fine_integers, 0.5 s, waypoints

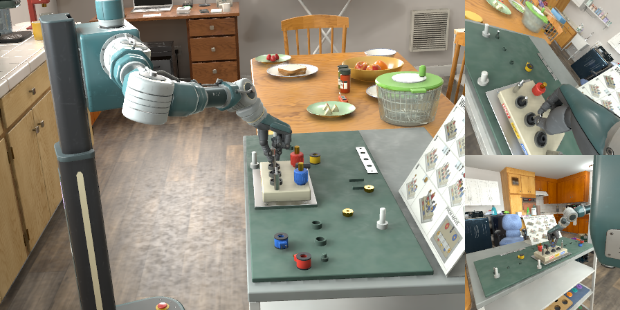R 396 -305 908, 2 -1 -100, 99 17 2, 0, tips 16 37 125, 16 55 126, 7 44 67, -10 41 60, -22 40 54. Base. Camera -216 -1800 1548, 29 88 -36, 94 -33 -5
39580,-30515,90761,20088,23886,83,0,1563,3664,12473,1617,5513,12580,653,4401,6720,-960,4117,5990,-2179,4049,5408,0,0,0

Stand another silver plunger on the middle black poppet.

39608,-30568,89532,20094,23876,-49,0,1652,4214,12295,1709,4908,12389,653,4400,6731,-973,4196,5914,-2158,4051,5416,-5,-3,1
